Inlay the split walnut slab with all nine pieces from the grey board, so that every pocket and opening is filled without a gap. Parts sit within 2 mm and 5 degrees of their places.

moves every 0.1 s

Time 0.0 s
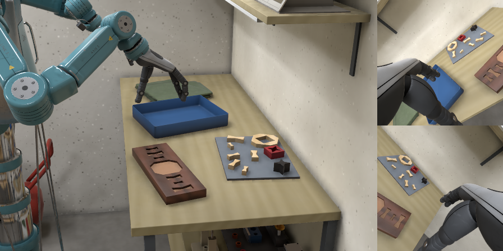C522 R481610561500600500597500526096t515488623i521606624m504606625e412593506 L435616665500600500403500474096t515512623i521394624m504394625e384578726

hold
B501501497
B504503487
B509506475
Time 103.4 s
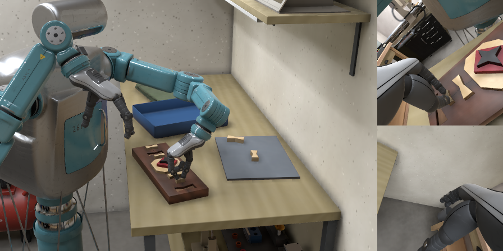C522 R454610508500600500591500460096t515488623i521606624m504606625e391616491 L493681583500600500591500541000t515464624i516443625m506456574e499635657

Lt501501501i500497501
L502501500500500500500t501501501
Li499495501
hold
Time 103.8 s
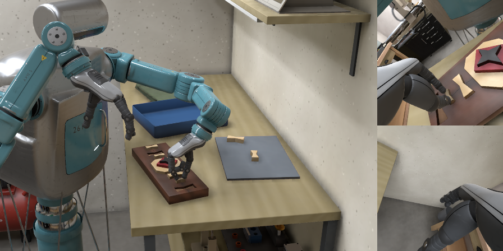C522 R454611508500600500591500460096t515488623i521606624m504606625e392616491 L494681583500600500591500541002t515465625i516440626m506456574e499635657

L499501500i500499500
R500500500
Li500501500
L501501499t500498499
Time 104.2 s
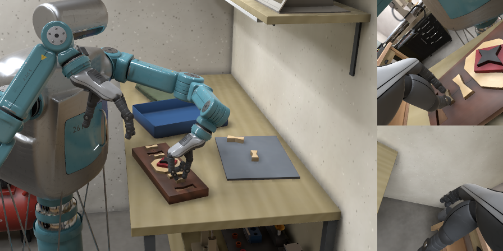C522 R454610508500600500591500460096t515488623i521606624m504606625e392616491 L493681583500600500591500541003t516466625i516440626m506456574e499635657

L501502497
Lt499498499i500501500
L501502498
Lt499497499
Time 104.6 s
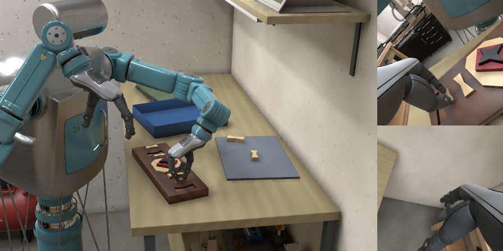C522 R454610508500600500591500460096t515488623i521606624m504606625e392616491 L494681582500600500591500541002t516466624i516441626m506456574e499635656

hold
hold
L503495502500498500500t499502499i499496499
L508489506500496500500t499509500i499489499
L519490516500491500500t499516500i499484499
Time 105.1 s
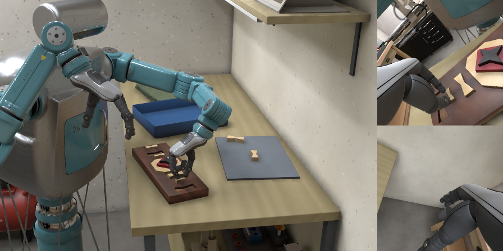C522 R454610508500600500591500460096t515488623i521606624m504606625e391616491 L495679583500600500590500543005t515467624i515438625m506456575e499634658

L529496525500486500500t500519500i500482500
L534500529500483500500t500519500i500482500e505499536
L535501529500482501500t501515500i500486500e504497535
L534500529500482501500e502497533
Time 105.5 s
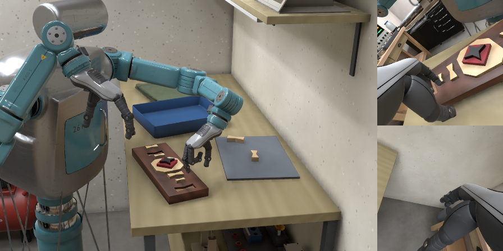C522 R454610508500600500591500460096t515488623i521606624m504606625e391616491 L508678594500600500578501563038t515489624i515416625m506456574e502633671

L535500529500483500500e501497529
L535500529500483500500
L534500530500482500500
L534500529500482500500
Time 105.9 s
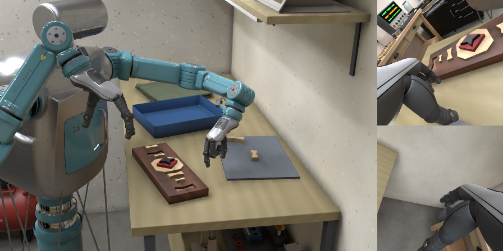C522 R454610508500600500591500460096t515488623i521606624m504606625e391616491 L523678607499600499559501580044t515494624i515413625m506456574e501633683

L535500529500483500500
L535501529500483500500
L535500529500482500500
L535500529500482500500
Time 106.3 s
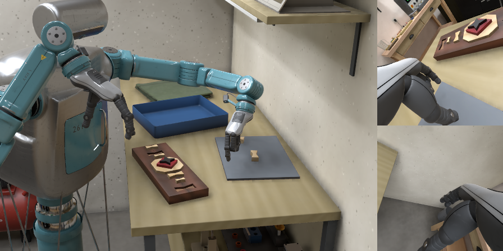C522 R454610508500600500591500460096t515488623i521606624m504606625e391616491 L538678619499600499537502593044t515494624i515413625m506456574e500633691

L534500529500483500500e498495512
L534500529500483499500e499494510
L533501527500484499500e499496507
L525505522500487500500
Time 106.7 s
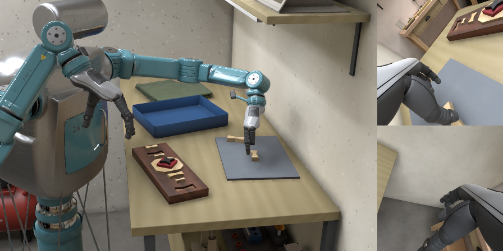C522 R454610508500600500591500460096t515488623i521606624m504606625e391616491 L552678632500600498513502599044t515494624i515413625m506456574e500631695

L517509514500491500500
L508507507500495500500
hold
hold
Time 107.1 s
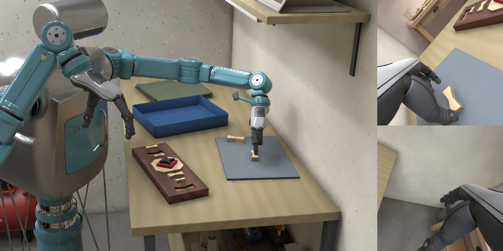C522 R454610508500600500591500460096t515488623i521606624m504606625e392616491 L556680635499600498504502600044t515494624i515413625m506456574e500632695

hold
L500506499501500499500
L501513499
L500516499
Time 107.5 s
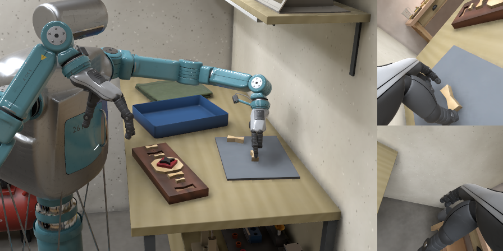C522 R454610508500600500591500460096t515488623i521606624m504606625e392616491 L556684635500600499504501600044t515494624i515413625m506456574e499633695

L500513500
L500507500
hold
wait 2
Lt500493500i500507500
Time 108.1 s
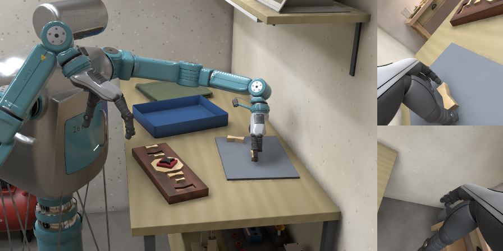C522 R454610508500600500591500460096t515488623i521606624m504606625e392616491 L556686635500600499504501600044t515494624i515413625m506456574e499634694

Lt500488500i500513500
Lt500487500i500513500
Lt500489500i500511500
Lt500498500i501503500
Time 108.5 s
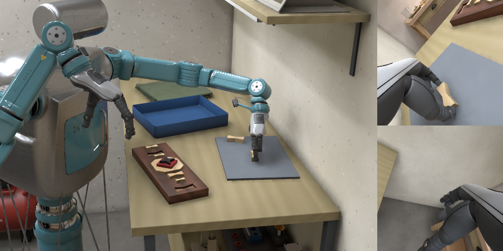C522 R454610508500600500591500460096t515488623i521606624m504606625e392616491 L556686635500600499504501600032t515486625i515421625m506456574e499634694

Lt500491499i501510499m500500497
L500501500t501484497i502517497
Lt501483497i502518497m500500497
Lt501481497i502520496m500500497
Lm500500497
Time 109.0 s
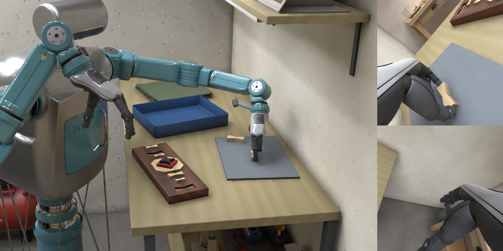C522 R454610508500600500591500460096t515488623i521606624m504606625e392616491 L556687635500600499504501600031t515486624i515422625m506456571e499634694

Lm500500497
Lm500500497
hold
L500500500m500500497
L500498500
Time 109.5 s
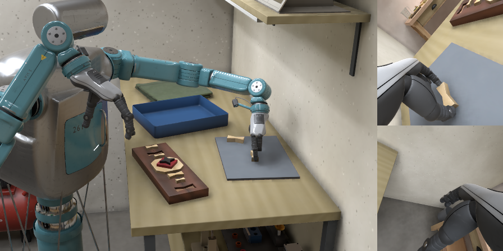C522 R454610508500600500591500460096t515488623i521606624m504606625e392616491 L556686635500600499504501600031t515486624i515422625m506456566e499634694

L500495500t502481497m500500497
L500487500500502500500
L496479500500504500500
L483474499499509500500m500499499
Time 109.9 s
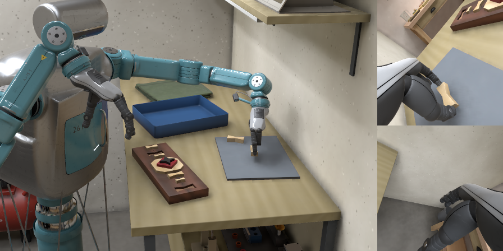C522 R454610508500600500591500460096t515488623i521606624m504606625e392616491 L556682635500600499507501600032t516486624i515422625m506456564e500632695

L469474500500514500500
L458482500500517500500e493493523
L452492500500518500500e492495524
L449498500500518501500
